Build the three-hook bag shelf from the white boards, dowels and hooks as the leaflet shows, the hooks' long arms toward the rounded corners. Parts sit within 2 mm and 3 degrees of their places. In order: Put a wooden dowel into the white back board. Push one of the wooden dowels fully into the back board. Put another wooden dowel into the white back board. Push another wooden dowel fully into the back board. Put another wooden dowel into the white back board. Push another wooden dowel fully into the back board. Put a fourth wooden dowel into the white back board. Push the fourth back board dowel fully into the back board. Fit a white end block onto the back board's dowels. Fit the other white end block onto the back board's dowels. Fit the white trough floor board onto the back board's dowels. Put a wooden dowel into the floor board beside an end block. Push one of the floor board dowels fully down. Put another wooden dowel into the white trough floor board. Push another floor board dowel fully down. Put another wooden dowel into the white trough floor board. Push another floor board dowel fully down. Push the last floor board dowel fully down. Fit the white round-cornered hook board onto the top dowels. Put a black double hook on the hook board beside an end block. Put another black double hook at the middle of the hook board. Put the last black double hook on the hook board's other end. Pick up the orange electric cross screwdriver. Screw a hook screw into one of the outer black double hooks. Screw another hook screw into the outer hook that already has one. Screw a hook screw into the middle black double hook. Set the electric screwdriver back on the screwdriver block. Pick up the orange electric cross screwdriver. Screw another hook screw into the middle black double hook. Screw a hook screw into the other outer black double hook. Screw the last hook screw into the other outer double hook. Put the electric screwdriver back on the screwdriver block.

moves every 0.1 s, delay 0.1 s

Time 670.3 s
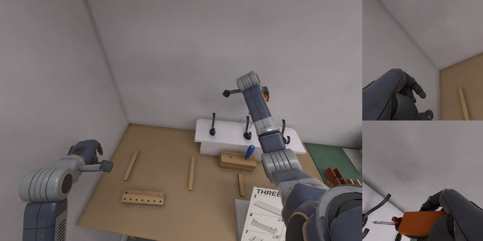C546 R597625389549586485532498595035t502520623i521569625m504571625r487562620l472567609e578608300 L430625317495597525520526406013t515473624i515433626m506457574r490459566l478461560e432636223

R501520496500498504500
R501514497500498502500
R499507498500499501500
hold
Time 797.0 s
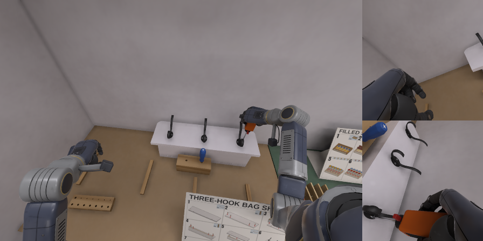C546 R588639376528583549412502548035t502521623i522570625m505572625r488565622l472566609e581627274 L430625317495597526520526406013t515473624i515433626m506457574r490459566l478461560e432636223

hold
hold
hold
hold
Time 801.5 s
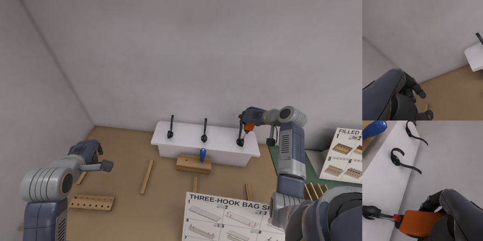C546 R588641377528582549412502548035t502520623i522569625m505572624r488565622l473567609e581626275 L430625317495597526520526406013t515473624i515433626m506457574r490459566l478461560e432636223

R500502497i498478492r500502500
R500499496
R501497497
R500496497m500487495r500496499l500499500
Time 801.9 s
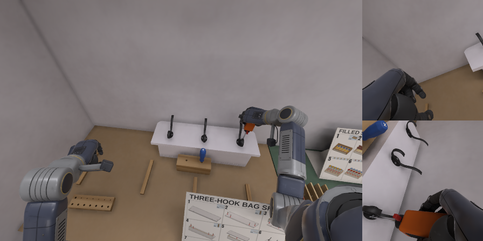C546 R588640376528583549412502548035t503520623i522569625m504572624r487566622l473567609e581627274 L430625317495597525520526406013t515473624i515433626m506457574r490459566l478461560e432636223

R500493497
R499490498
R499487498t512538488r500501500
R498488498t509538487r500504501l500501500
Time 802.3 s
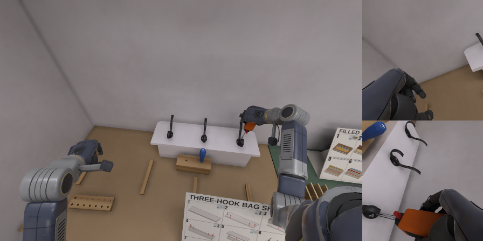C546 R588638376528583549412502548036t507519624i521570625m505571624r487563621l473566609e581626274 L430625317495597525520526406013t515473624i515433626m506457574r490459566l478461560e432636223

R499492498m500488496r500503501
Rt508538488r500499500
R500497499
hold
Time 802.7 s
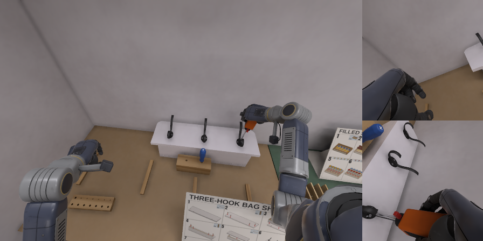C546 R588636376528583549412502548036t505520623i521570625m505572624r487565622l473567609e582626275 L430625317495597526520526406013t515473624i515433626m506457574r490459566l478461560e432636223

R499496498r500501500l500499500
R499487498
R499475498501499500500
R497464496503498499500t508537488r500499500
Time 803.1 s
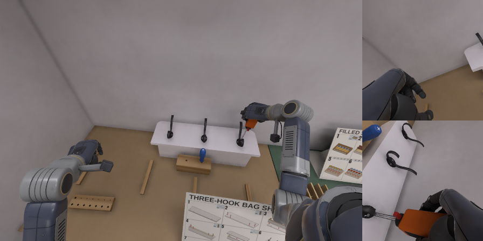C546 R588632376528583549412502548036t505520623i521570625m505572625r487565621l473567609e582625276 L430625317495597525520526406013t515473624i515433626m506457574r490459566l478461560e432636223

R494460493505497499500
R483469483505496499500
R472482474505496498500e494510486
R466492470504497498500i499478493r500501500l500501500
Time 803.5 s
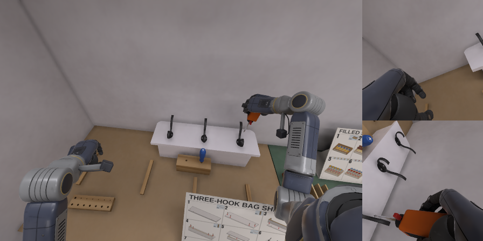C546 R583618371527579556410500543036t503520623i521570625m505572625r487564621l473566609e584623277 L430625317495597525520526406013t515473624i515433626m506457574r490459566l478461560e432636223

R467497471503497499500
R474499477503498499500
R482499484502498499500r500499499
R491500491
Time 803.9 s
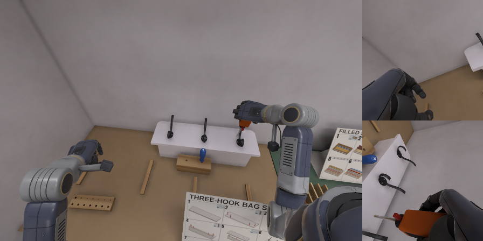C546 R571617361527575561408500540036t503520623i522570625m505572625r487565621l473567609e578630269 L430625317495597526520526406013t515473624i515433626m506457574r490459566l478461560e432636223

Rm500487495r500498499l500499500
R500499498t509537489r501497499
Rm500486495r501498500
B500500499
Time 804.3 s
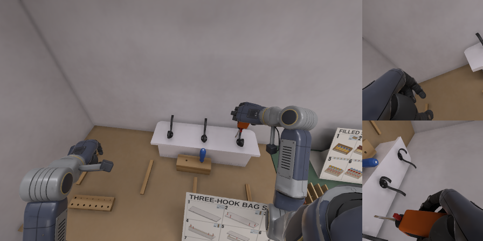C546 R569618360526575561408500539036t503520623i522570625m505572625r488563620l473567609e577631268 L430625317495597525520526406013t515473624i515433626m506457574r490459566l478461560e432636223

Ri498477492r500500501l500501500 B502499493
Rr500502501 B506497483
B511495470
B515493458
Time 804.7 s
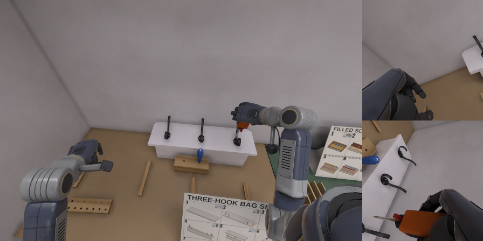C546 R570617360526575561408500539035t502520623i521570625m505572625r488564622l473567609e577631269 L430625318495596526520526406013t515473624i515433626m506457574r490459566l478461560e433636223

B518491448
Ri499478493r500499499l500499500 B521490440
B524489433
B525487428
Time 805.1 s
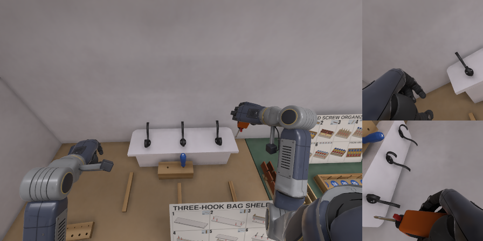C546 R570618360526575561408500539035t502520623i521570625m505572625r488565621l473567609e575631268 L430625317495597525520526406013t515473624i515433626m506457574r490459566l478461560e432636220

B526486425
B526487424
Ri499478492r500498500l500501500 B525487425
B524488429
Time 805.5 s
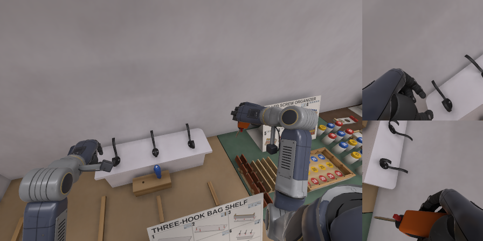C546 R570617360526575561408500539035t502520623i522570625m505572625r488565621l473567609e575631268 L430625317495597525520526406013t515473624i515433626m506457574r490459566l478461560e432636219

B522489435
Rr500502501l500499500 B520490443
Rr500504501 B517492452
Ri498479493r500502500 B513494463
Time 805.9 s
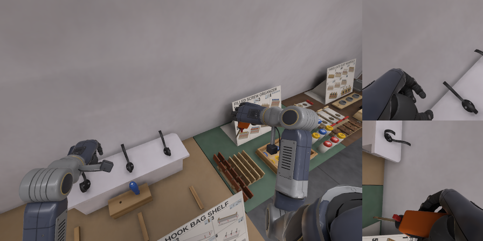C546 R570618359526575561408500539035t502520623i522569625m505572625r488564622l473567609e575631267 L430625317495597525520526406013t515473624i515433626m506457574r490459566l478461560e432636220

B508496475
Rt511537489r500496499l500501500 B504498487
Rr500495499
hold
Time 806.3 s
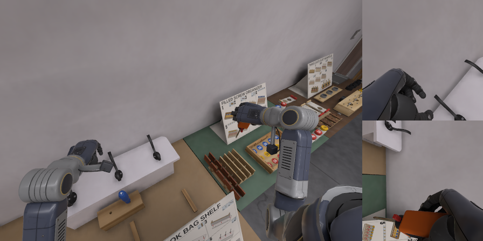C546 R569618359526575561408500539035t502520623i522569625m505572625r488564621l473567609e576631267 L430625316494597525520526406013t515473624i515433626m506457574r490459566l478461560e432636222

Ri498478492r500503501
R499499500r500505501l500499500
hold
Rr500499499
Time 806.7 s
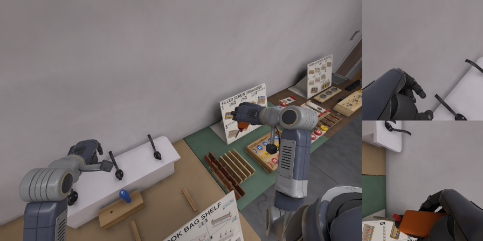C546 R569617360526575561408500539035t502520623i522569625m505572625r488566622l473567609e577631268 L430625317495597526520526406013t515473624i515433626m506457574r490459566l478461560e432636223

Ri499478493r500494498l500501500
hold
hold
Rt511537488i497478492r500503501l500499500 L500500500500501500500i500499500
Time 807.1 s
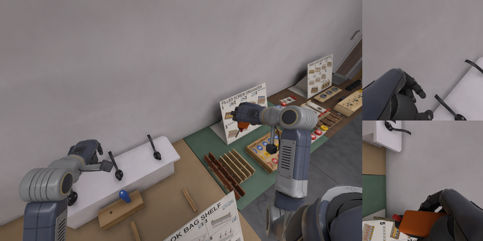C546 R569617360526575561408500539035t502520623i523569625m505572625r488562620l473567609e577631268 L430625317495597526520526406013t515473624i515433626m506457574r490459566l478461560e432636223

L506500509500505502500t500503500i500497500
L513500519499510504500
Rm500487495r500498499l500501500 L519499527499514505500
L521499531499517506500
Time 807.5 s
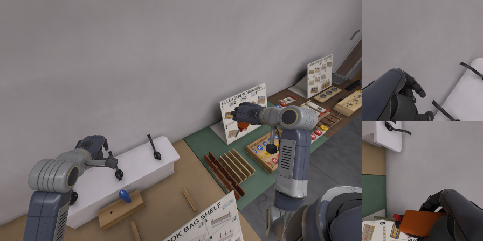C546 R569617360526575561408500539035t502520623i521570625m505572625r488565621l473566609e577631268 L434625323493597525509525404017t515476624i515431626m506456574r490459566l478461560e425634227

L522499531499518507500
L521499529499517506500
Rr500500501l500499500 L520499528499516506500
L520500528500516506500
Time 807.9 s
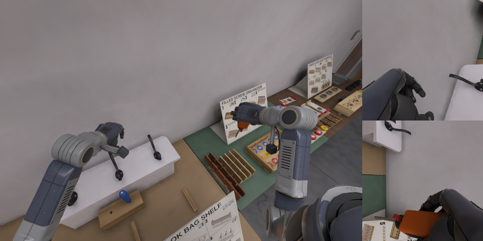C546 R569617360526575561408500539035t502520623i521570625m505572624r487564621l473567609e577631268 L443625337490597524482522404018t515476624i515431626m506456574r490459566l478461560e412625241

L521503531500516506500e489479532
Rr500501500 L522508532499517505500
L519515527499516505500
L514520520500516506500
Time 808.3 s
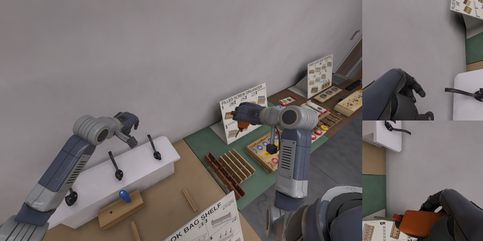C546 R570617360526575561408500539035t502520623i521570625m505572624r487564622l473566609e577631268 L453627351488596525457518411018t515476624i515431626m506456574r490459566l478461560e407616255

L511524515500517506500
Rr500499499l500501500 L510527513499517506500
L510531513499517506500
L510533515499517506500
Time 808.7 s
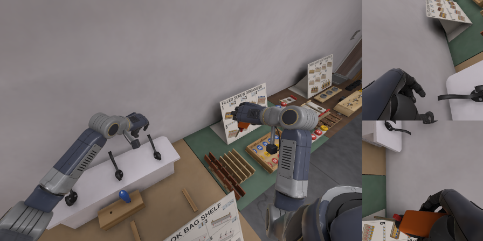C546 R570617360526575561408500539035t502520623i521570625m505572624r487564621l473567609e577631268 L458638359485595527435511425018t515476624i515431626m506456574r490459566l478461560e408612262

Rr500497499 L510535515499517506500
Rr500498500l500499500 L510533514499517506500
L508527510499514505500
Rr500501501 L506519507500510503500e508493512
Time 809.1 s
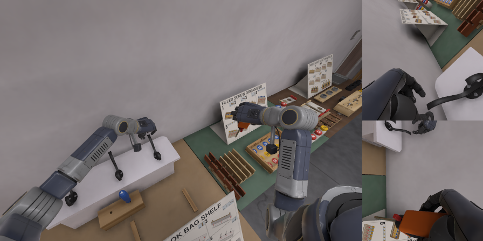C546 R569617360526575561408500539035t502520623i521570625m505572624r487563621l473567609e577631267 L462653366483594528418502443018t515476624i515431626m506456574r490459566l478461560e412609269

Rr500503501 L503509503
hold
Rr500501500l500501500 L499499497500500500500
Rr500498499
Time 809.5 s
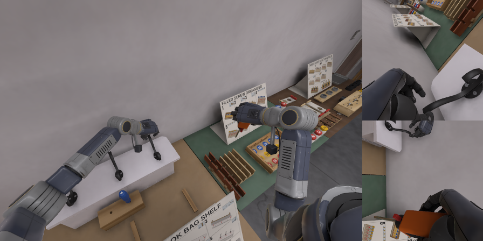C546 R570618359526575561408500539035t502520623i521570625m505572624r487566622l473566609e577631267 L463657368483594529414500449018t515476624i515431626m506456574r490459566l478461560e414608272

L499501498
L499507498500501501500
L498513497
L499514497500501500500
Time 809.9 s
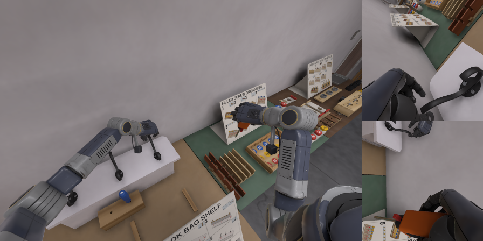C546 R569618360526575561408500539035t502520623i521570625m505572624r487564621l473567609e577631267 L463659367482594529414499450018t515476624i515431626m506456574r490459566l478461560e414608272

L499510498
L499505498
hold
hold
